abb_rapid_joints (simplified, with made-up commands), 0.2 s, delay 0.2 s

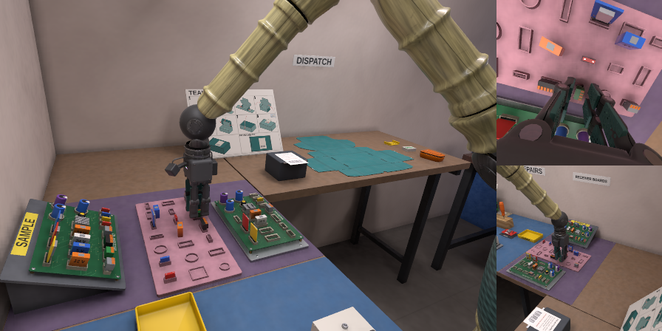R joints 139 12 -3 100 -12 -38 -26, 756 -354 35, 0 -1 -100, 41 -91 1, 26. Torso joints 540. Base. Camera 650 370 448, -3 -93 -37, -100 1 6
MoveAbsJ [139.2,12.4,-3.4,100.4,-12.0,-38.1,-25.8], v10, fine, tool0;
g_MoveTo 26.0;
Set_torso [540.5];
Set_base [0.0,0.0,0.0];

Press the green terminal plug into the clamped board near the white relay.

MoveAbsJ [138.7,12.4,-3.4,100.4,-12.0,-37.5,-25.8], v10, fine, tool0;
